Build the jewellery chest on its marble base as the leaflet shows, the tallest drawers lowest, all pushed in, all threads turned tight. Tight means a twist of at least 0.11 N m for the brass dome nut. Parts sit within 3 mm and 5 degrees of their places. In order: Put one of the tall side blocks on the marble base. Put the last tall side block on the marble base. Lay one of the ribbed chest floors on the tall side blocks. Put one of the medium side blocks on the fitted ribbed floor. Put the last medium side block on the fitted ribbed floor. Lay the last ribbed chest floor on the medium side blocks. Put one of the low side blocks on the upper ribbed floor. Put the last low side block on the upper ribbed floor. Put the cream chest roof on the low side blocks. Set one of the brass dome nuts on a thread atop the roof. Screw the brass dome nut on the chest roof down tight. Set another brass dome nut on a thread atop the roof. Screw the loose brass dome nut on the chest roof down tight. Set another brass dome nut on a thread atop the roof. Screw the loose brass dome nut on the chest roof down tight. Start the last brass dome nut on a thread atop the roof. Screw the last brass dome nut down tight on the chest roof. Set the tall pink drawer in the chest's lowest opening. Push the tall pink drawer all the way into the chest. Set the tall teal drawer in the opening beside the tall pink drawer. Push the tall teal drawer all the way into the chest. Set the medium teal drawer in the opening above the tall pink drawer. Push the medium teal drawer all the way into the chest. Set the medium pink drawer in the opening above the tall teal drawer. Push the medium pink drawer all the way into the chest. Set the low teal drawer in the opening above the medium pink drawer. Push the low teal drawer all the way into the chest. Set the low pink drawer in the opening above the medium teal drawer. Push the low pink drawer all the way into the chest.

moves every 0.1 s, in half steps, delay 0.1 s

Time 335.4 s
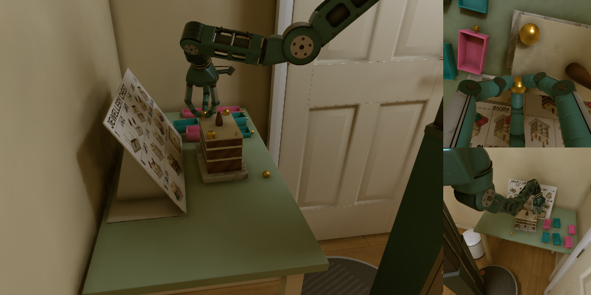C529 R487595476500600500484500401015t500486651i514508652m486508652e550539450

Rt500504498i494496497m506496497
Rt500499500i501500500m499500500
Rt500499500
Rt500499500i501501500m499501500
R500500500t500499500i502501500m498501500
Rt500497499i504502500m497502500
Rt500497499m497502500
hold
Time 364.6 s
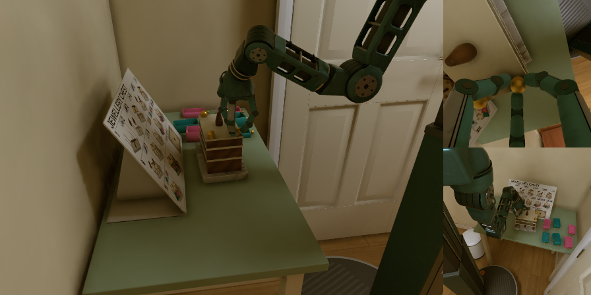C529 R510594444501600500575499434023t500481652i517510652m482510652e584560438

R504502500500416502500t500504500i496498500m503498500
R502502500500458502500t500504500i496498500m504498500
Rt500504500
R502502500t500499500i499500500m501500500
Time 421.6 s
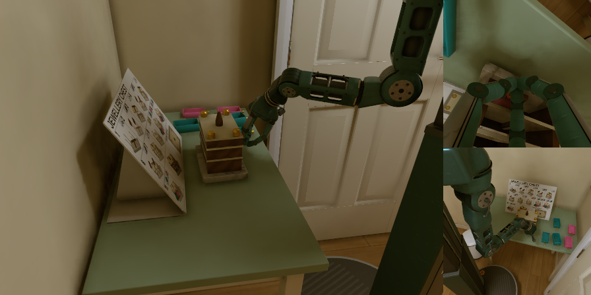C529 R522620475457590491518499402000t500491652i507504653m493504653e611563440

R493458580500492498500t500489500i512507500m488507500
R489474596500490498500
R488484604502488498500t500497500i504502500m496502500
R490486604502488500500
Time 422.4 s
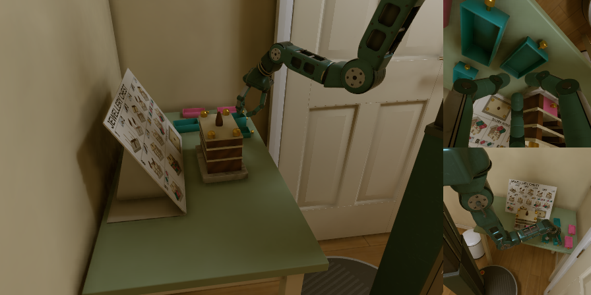C529 R520609515460590486533499405025t500480652i519511652m481511652e594561456

R500520556502496500500
R501526526
R500516508
hold
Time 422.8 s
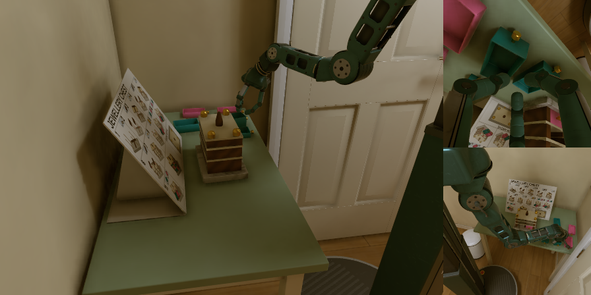C529 R520614525461591485536500407024t500480652i518510652m482510652e590558465

R500500500
hold
R500504500500498500500
R500522500
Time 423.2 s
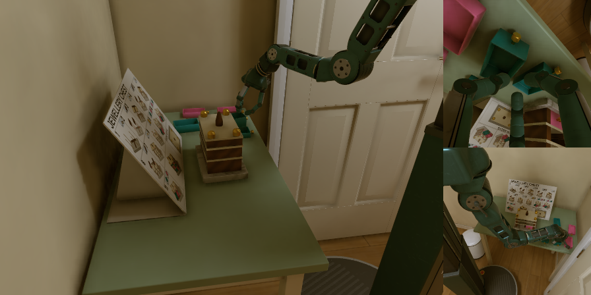C529 R520614525461591485536500407024t500480652i518510652m483510652e590558465

R500540500
R500546498
R498540500
R500524500
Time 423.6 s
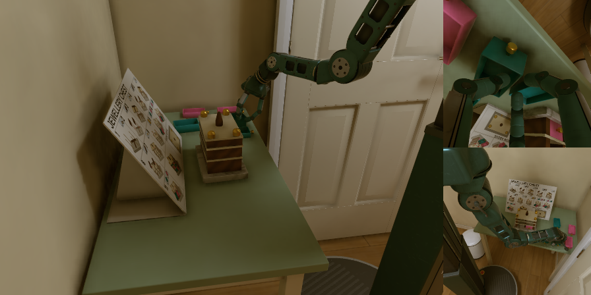C529 R520622525461591485536500407024t500480652i518510652m483510652e589557466

hold
hold
Rt500503500i498499500m502499500
Rt500505500i496498500m504498500
Ri496498500
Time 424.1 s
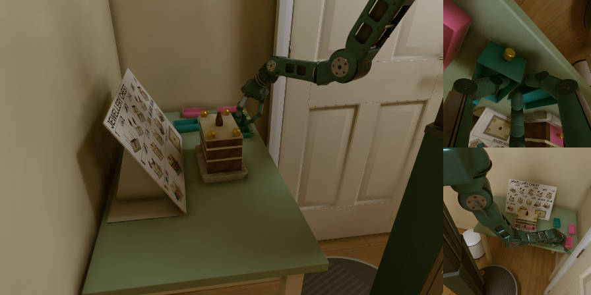C529 R520624525461591485536500407023t500480652i517510652m483510652e589557467

Rt500505500i496497500m504498500
Rt500505500i496497500m504498500
Rt500505500i496497500m504498500
Rt500505500i495497500m504497500
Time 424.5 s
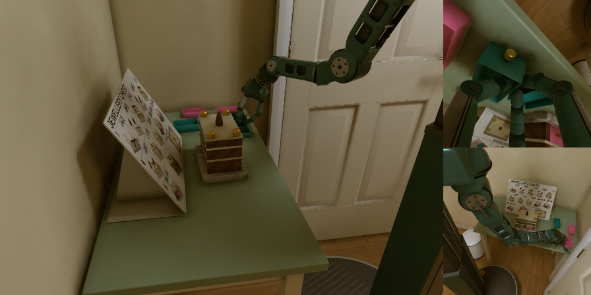C529 R520624525461591485536500407012t500487652i512507653m487507652e589557467

Rt500501500i495497500m504497500
Rt500499500i495497500m501500500
Rt500502499i496497499m501499499
Rt500515492i483490488m516491489
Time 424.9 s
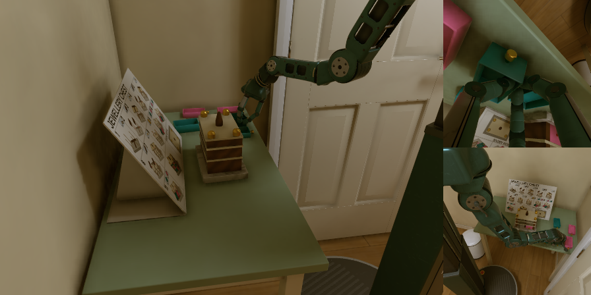C529 R520624525461591485536500407006t500488653i509505654m491505653e589557467

Rt500527483i470483473m530483475
R498498500t500535475i464479461m536479464
R498484500t500534475i465480463
R500468500t500533476
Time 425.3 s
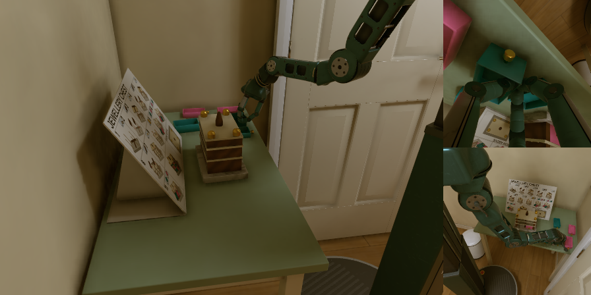C529 R520624525461591485536500407000t500490652i505503651m494503650e589557467

R502466500
R500472500
R500484500
hold
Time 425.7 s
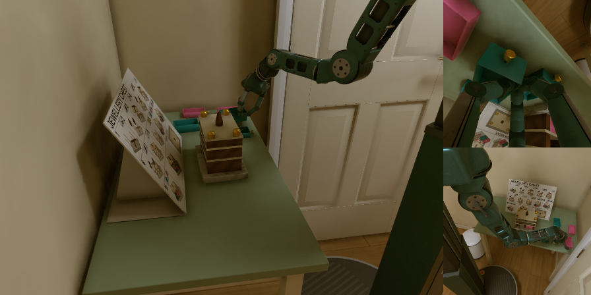C529 R520617525461591485536500407000t500490652i505503651m495503650e589558466

hold
hold
R508478500500502500500
R520456499500504500500
R540446495500506500500
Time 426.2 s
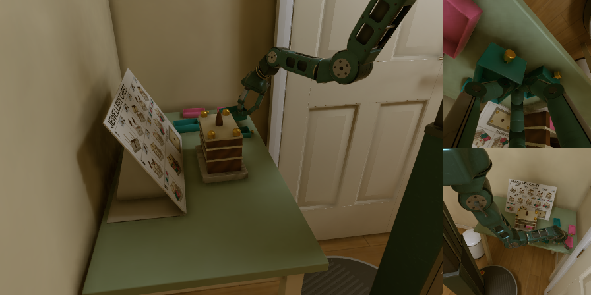C529 R520615525461591485536500407000t500490652i505503651m495503650e590558465

R558448492500510500500
R572450490500514500500
R580452491498516500500
R582462489498514500500
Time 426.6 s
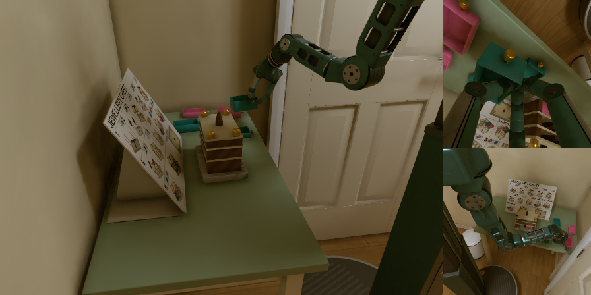C529 R532604524460591488529501404000t500490652i505503651m495503650e596561459

R578474489500512500500
R556496492500508500500
R530514495
R512516498
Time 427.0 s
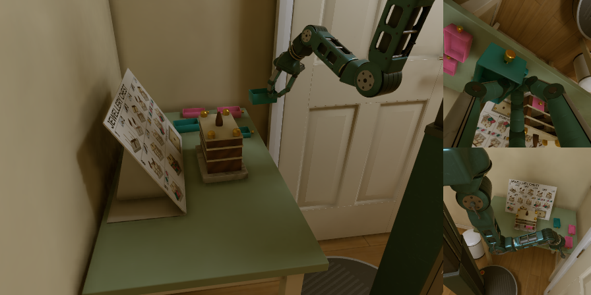C529 R547599522458590492520500402000t500490652i505503651m495503650e603563452

hold
R500502502500502498500
hold
R500498500500500500500
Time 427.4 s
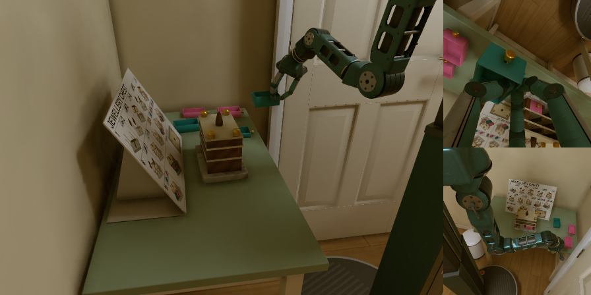C529 R549601522459591492519500402000t500490652i505503651m495503650e604563451

hold
hold
B499500501
B493500510
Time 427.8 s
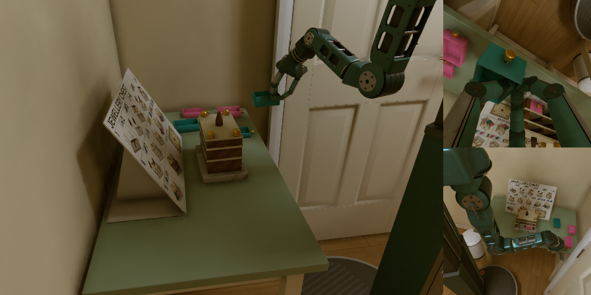C529 R549601522459591492519500402000t500490652i505503651m495503650e604563451

B482500526
R500498496 B470499545
R502496490 B461498559
B456497566
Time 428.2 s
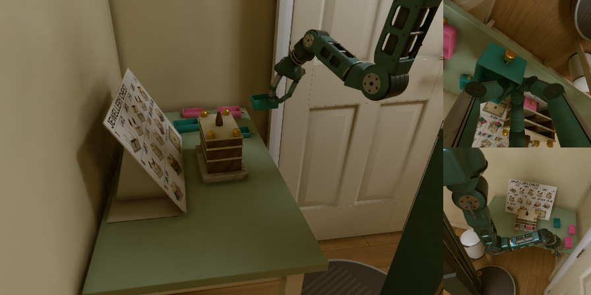C529 R546601512460591489526499403000t500490652i505503651m495503650e606563444

R502496494 B455497565
B459498560
B467498548
B478499532
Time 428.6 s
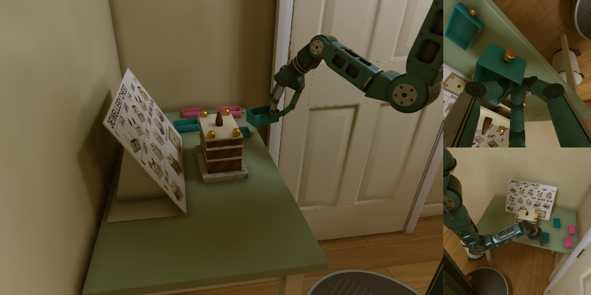C529 R543600480462591482543500410000t500490652i505503651m495503650e614563427

R498504506 B490499514
R498504506
hold
hold
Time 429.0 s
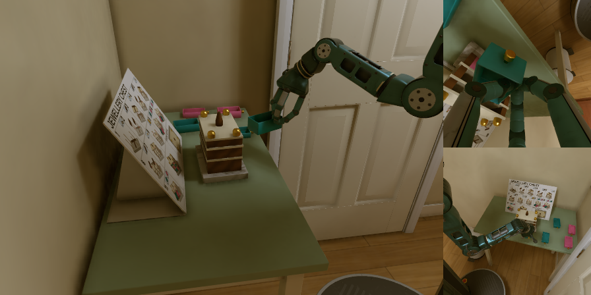C529 R544600471463591480549500413000t500490652i505503651m495503650e617563421

hold
hold
hold
hold
